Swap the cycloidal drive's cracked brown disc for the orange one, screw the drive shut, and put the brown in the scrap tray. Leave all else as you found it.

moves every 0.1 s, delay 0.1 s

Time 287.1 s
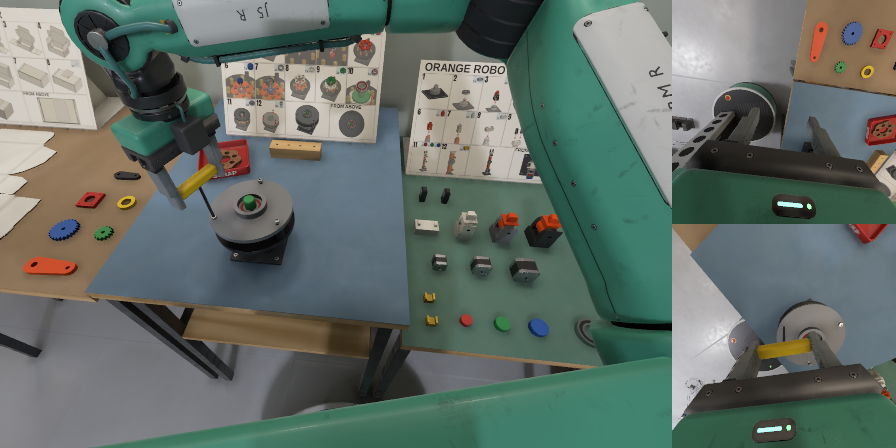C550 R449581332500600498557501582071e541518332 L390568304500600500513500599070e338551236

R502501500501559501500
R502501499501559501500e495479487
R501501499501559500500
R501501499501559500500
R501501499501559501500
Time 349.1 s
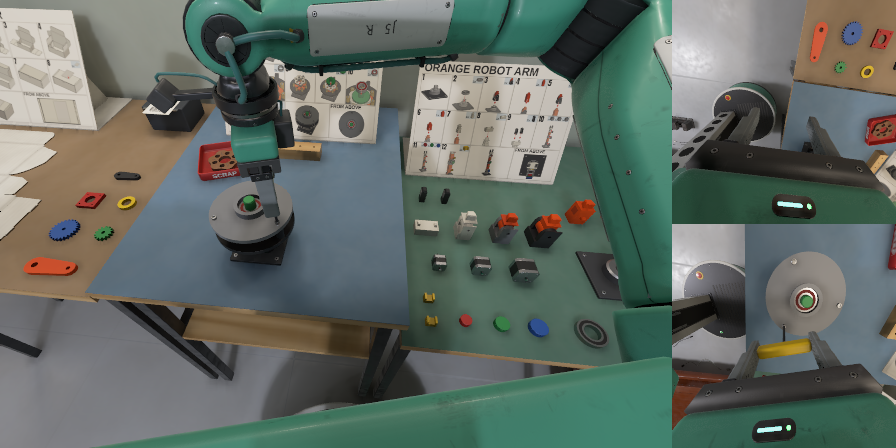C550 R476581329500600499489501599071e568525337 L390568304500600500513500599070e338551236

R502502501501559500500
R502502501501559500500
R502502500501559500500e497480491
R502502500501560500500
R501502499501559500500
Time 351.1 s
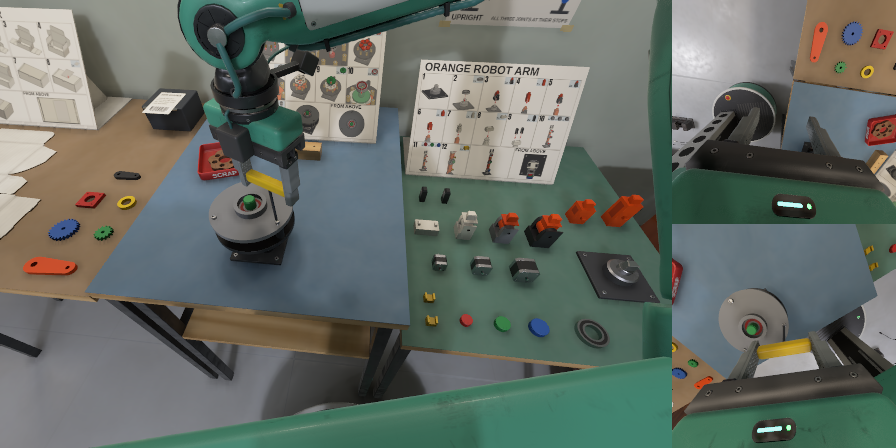C550 R476580328500600499592500460071e566503326 L390568304500600500513500599070e338551236

R501499499500442499500
R501499500500441500500
R501500500500441500500e502520511
R501500499500442500500
R501499499500442499500
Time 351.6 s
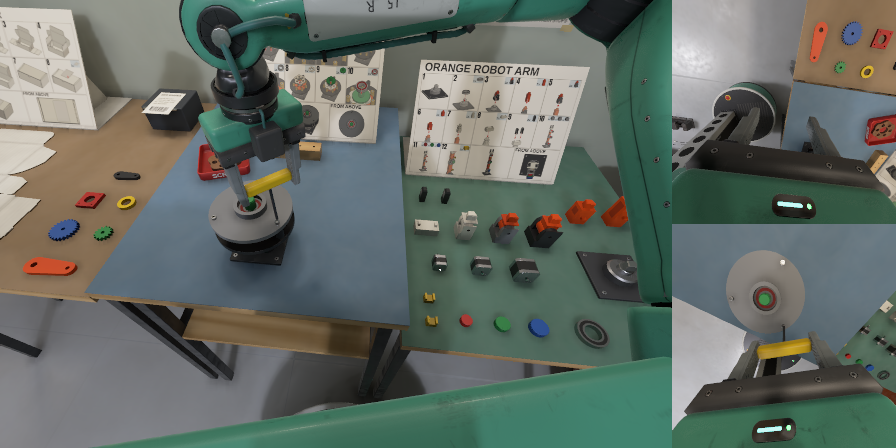C550 R476580329500600500569500573071e568517333 L390568304500600500513500599070e338551236

R501499499500442499500
R500500498500442500500
R501500498500442500500e499517506
R501500499500441499500
R501499499500441499500
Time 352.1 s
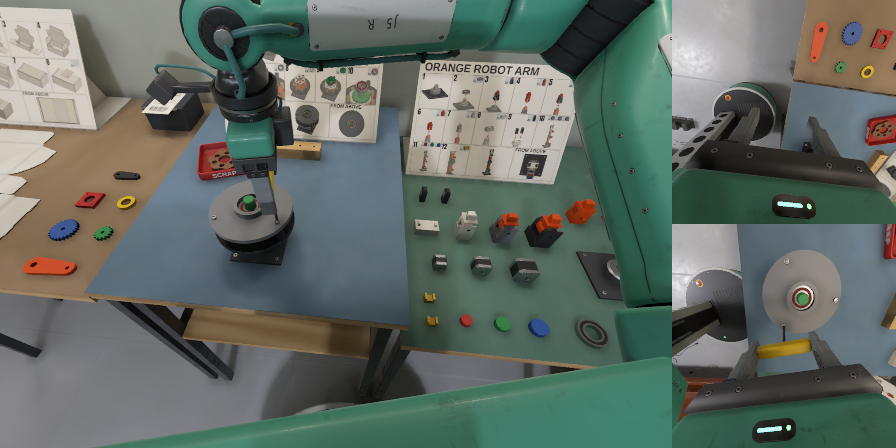C550 R476579329500600500475500597071e568524336 L390568304500600500513500599070e338550236

R501499498500442500500
R501499498500442500500e499513504
R501500499500442499500
R501500498500441499500
R501499499500442499500
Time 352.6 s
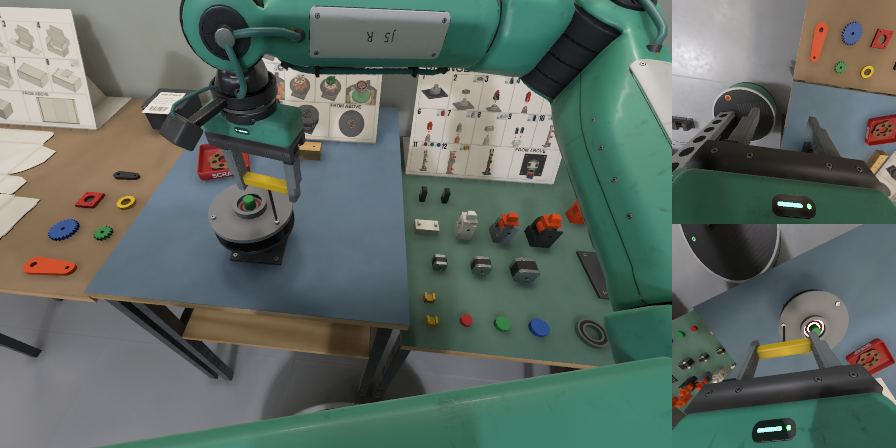C550 R476579328500600500402500520071e567533339 L390568304500600500513500599070e338550236

R502499499500442499500
R502499499500442499500e498512503
R501500499500441500500
R501500499500441500500
R501501499500446499500
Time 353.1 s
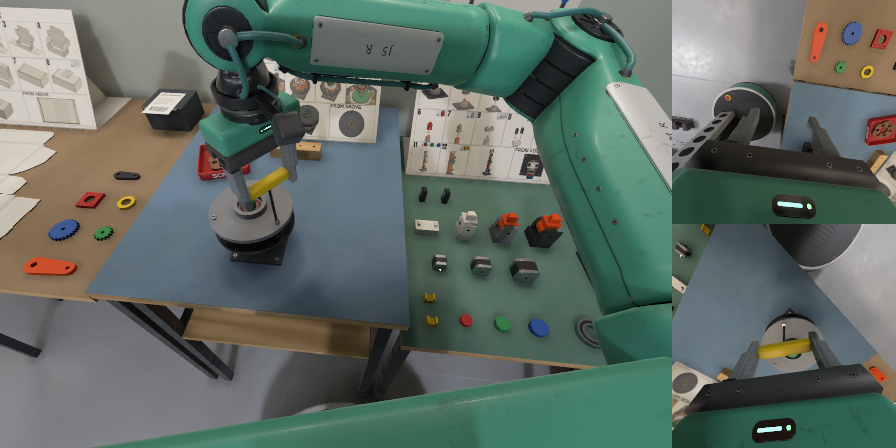C550 R476580328500600500440500420071e566540341 L390568304500600500513500599070e338551236

R501503499500467499500
R501505499500489500500
R501504499501503501500
R501504499500514501500
R500504499500533500500e502494499
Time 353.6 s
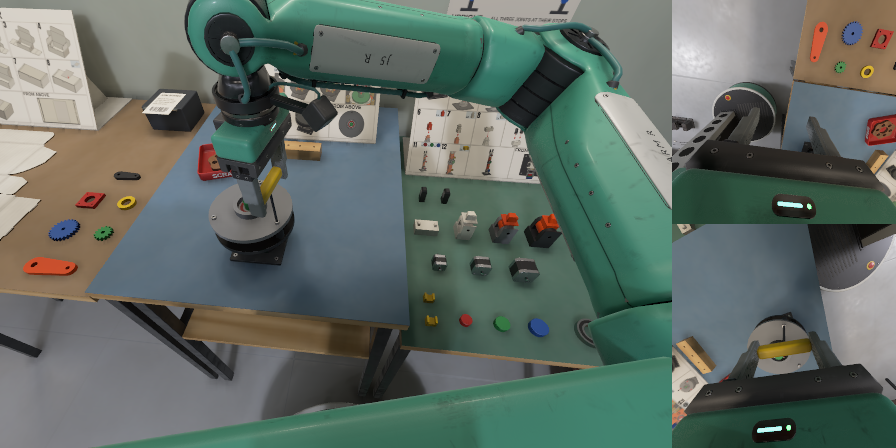C550 R476581329500600501471501404071e566544342 L390568304500600500513500599070e338551236

R500504499500550500500e501489498
R501502499500557501500
R501502500500559501500
R501502500500559501500
R501502500500559501500
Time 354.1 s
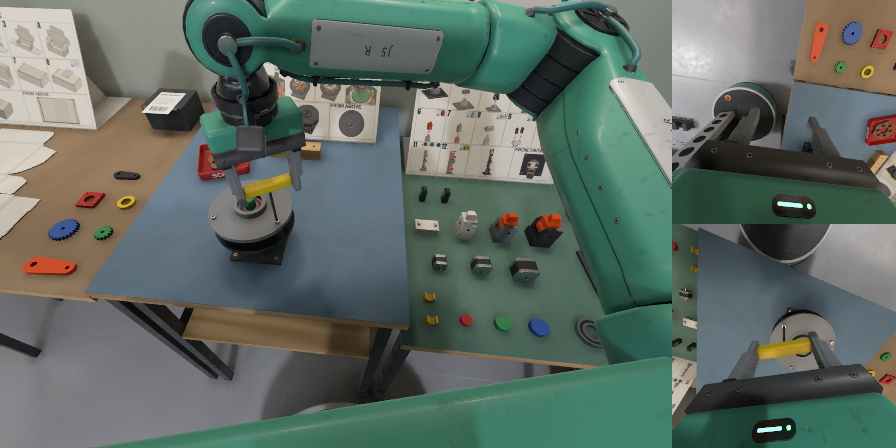C550 R476581328500600500405500469071e566539341 L390568304500600500513500599070e338551236

R501502500501559501500e502487497
R501502500501559501500
R501502500501560501500
R501502501500560501500e501486496
R501502501500559501500
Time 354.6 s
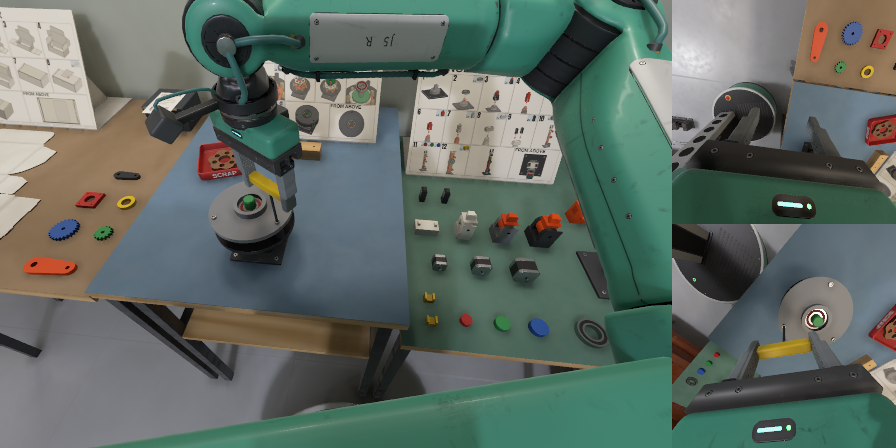C550 R476581328500600500430500572071e567532339 L390568304500600500513500599070e338551236

R501502501501559500500
R501502501501559500500
R502502501501559500500e501484494
R502502501502560501500
R502502500502560500500
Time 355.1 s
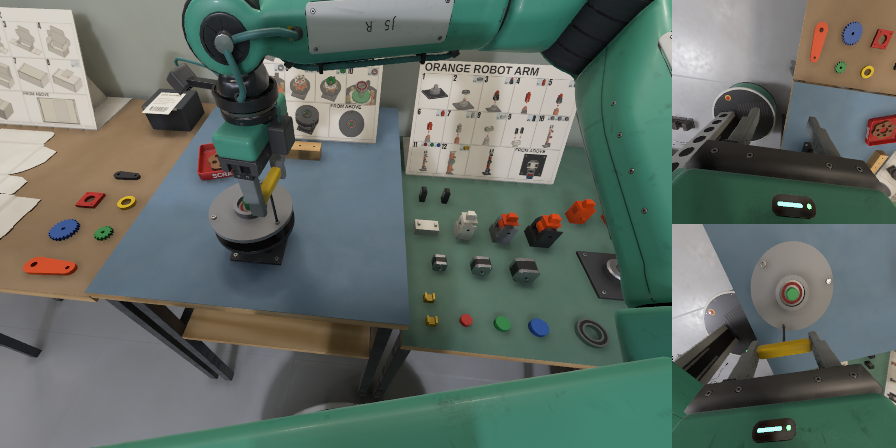C550 R476581329500600499533501594071e568524337 L390568304500600500513500599070e338550236

R502502500501559500500e499482493
R502502500501560500500
R502502500501559500500
R501502499501559500500e496480490
R501502499501559500500
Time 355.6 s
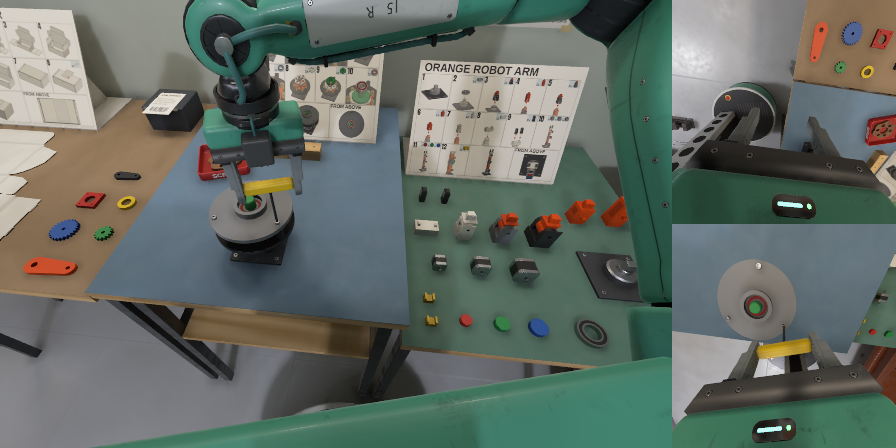C550 R476581328500600499599500512071e568515332 L390568304500600500513500599070e338551236

R501502499501559500500
R501502499501559501500e495477486
R501502498501555501500
R501501499500535501500
hold
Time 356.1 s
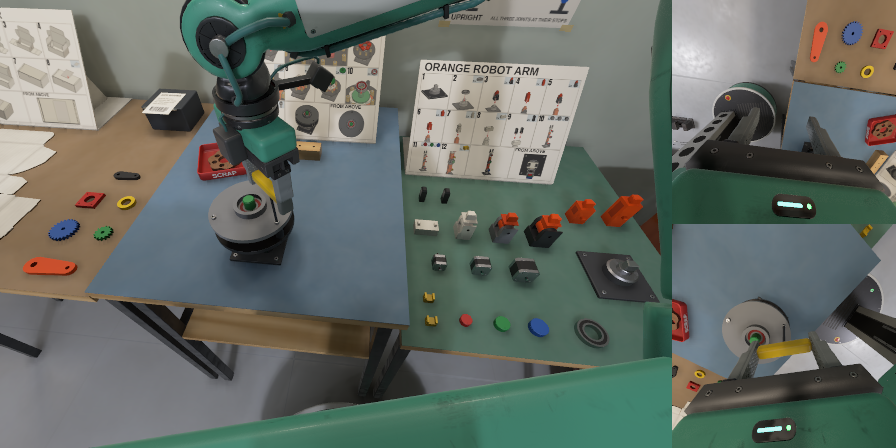C550 R476581328500600500561500421071e565502325 L390568304500600500513500599070e338551236

hold
R501501499500501500500
hold
R501501499500500500500
R501497499500497500500
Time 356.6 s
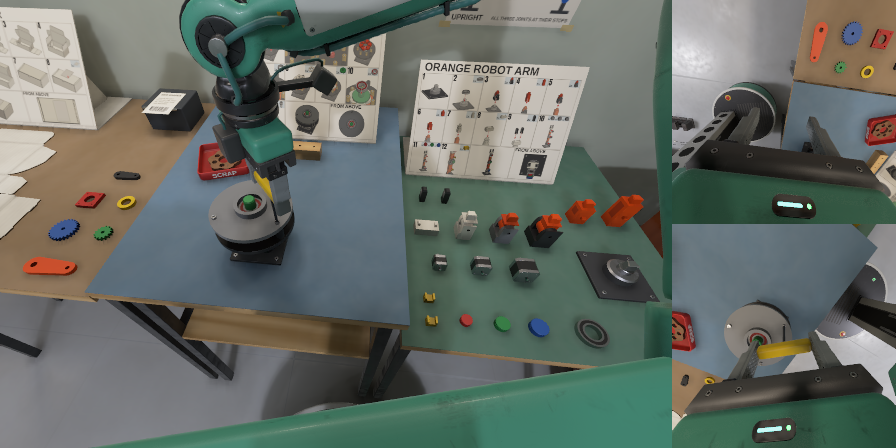C550 R476581328500600500557500418071e565501324 L390568304500600500513500599070e338551236

R501494499500490500500
R501494499500470500500
R501497500500451500500
R502500501500444500500
R502500500500442499500
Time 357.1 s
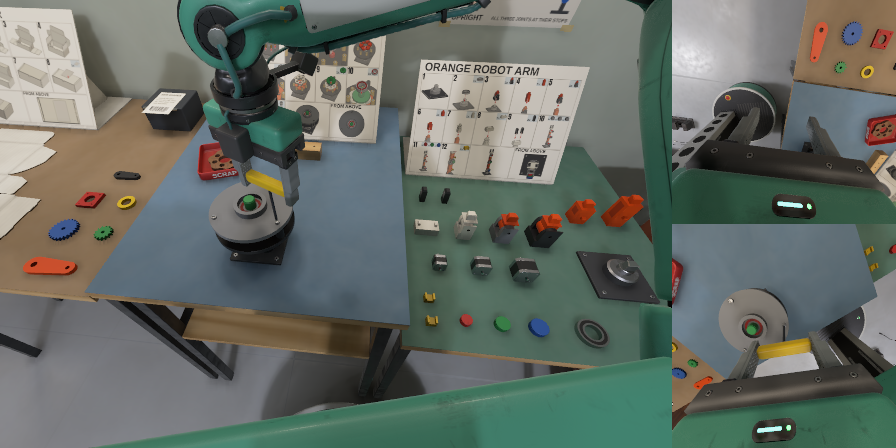C550 R476580328500600500591500460071e567506327 L390568304500600500513500599070e338551236

R501500499500441499500
R500499500500442500500e500519510
R501500500500442500500
R501500499500442499500
R501500499500441499500
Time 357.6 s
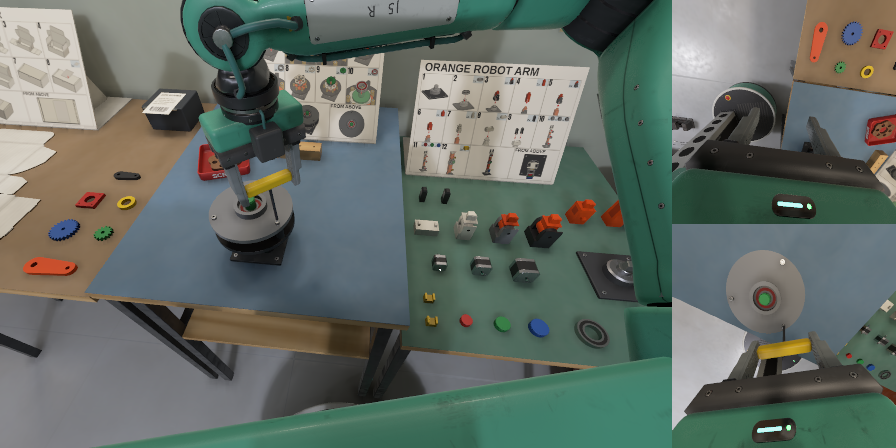C550 R476580329501600500569500573071e568519334 L390568304500600500513500599070e338551236

R501499499500442500500
R501499498500442500500e499516506
R501499498500441499500
R501500498500442499500
R500500499500442500500
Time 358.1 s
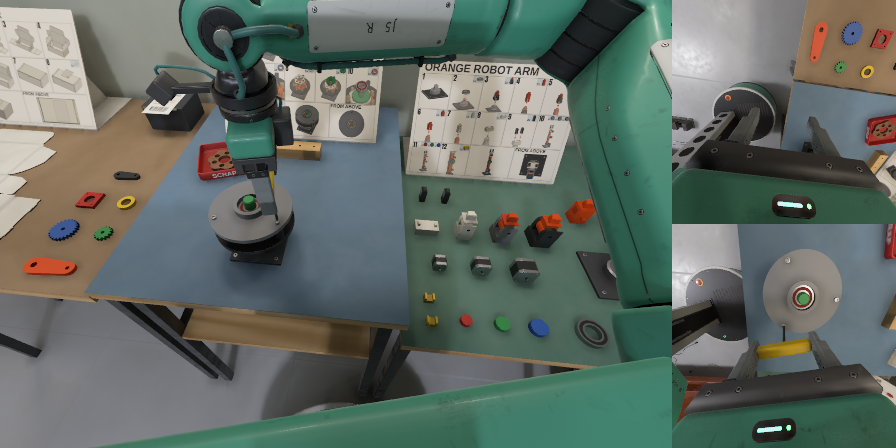C550 R476580329501600500475500597071e568527337 L390568304500600500513500599070e338551236

R501500499500441500500
R501499499500441499500e498513504
R501499498500442499500
R501499498500442499500
R501499499500441499500
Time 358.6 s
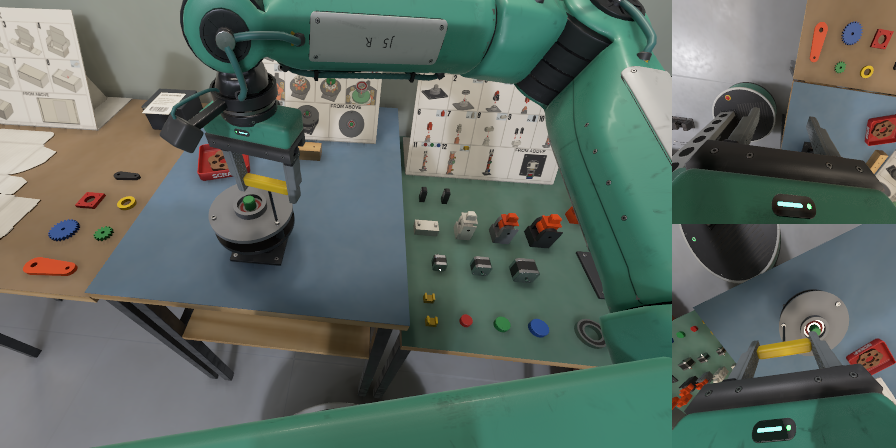C550 R476580328500600500402500520071e567535340 L390568304500600500513500599070e338551236

R502499499500442500500
R502500499500442500500e499511502
R501500499500442499500
R501499499500441499500e499495499
R501500499500445500500
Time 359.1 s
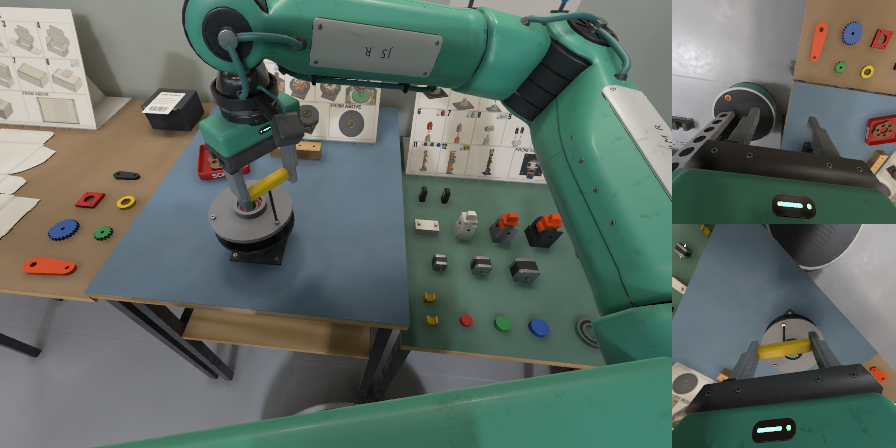C550 R476580328500600500449500414071e566540341 L390568304500600500513500599070e338550236

R502503499500466500500e500501500
R502506500500490500500
R501505500501504500500
R501505500501514500500
R501505500500533500500
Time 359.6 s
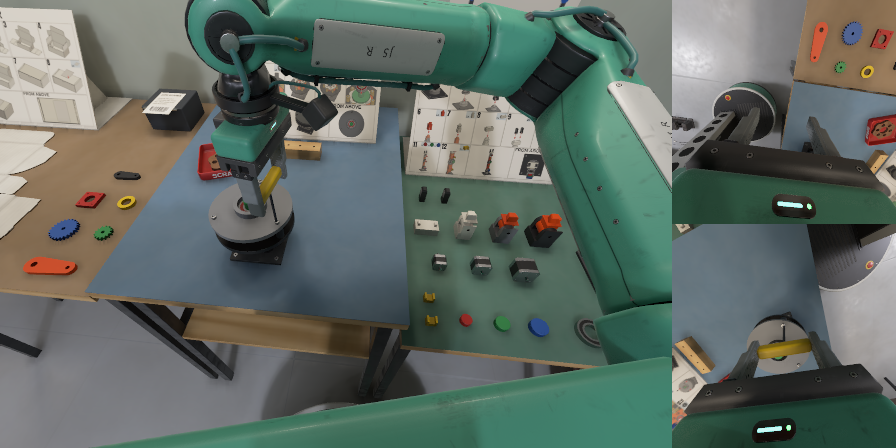C550 R476580329499600500471500404071e567540341 L390568304500600500513500599070e338551236

R501505500500550500500
R501505500500557500500
R502505500500559500500e502490498
R502505500500559500500e502487497
R502505500500560500500e502488497
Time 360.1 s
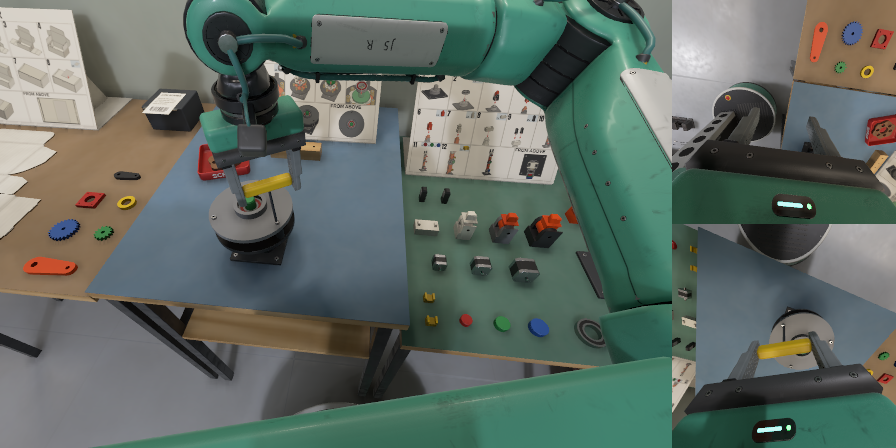C550 R476581329499600500405500469071e567536340 L390568304500600500513500599070e338551236

R502505500500560500500e500489497
R502505500500559500500e500487496
R501505500500559500500
R501505500500560500500
R501505500500560500500
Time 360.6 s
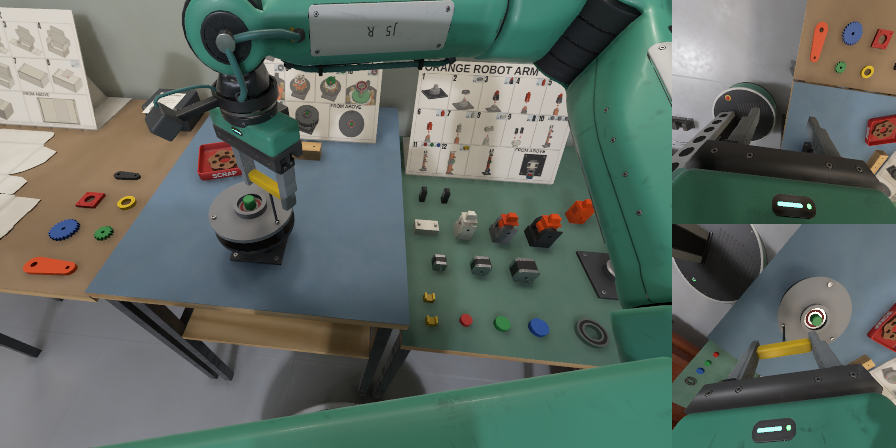C550 R476580329500600500430500571071e568527338 L390568304500600500513500599070e338551236

R502505500500559500500e500494498
R502505500501559501500
R502505500501560501500
R501505500500559500500
R501505500500559500500e498484493
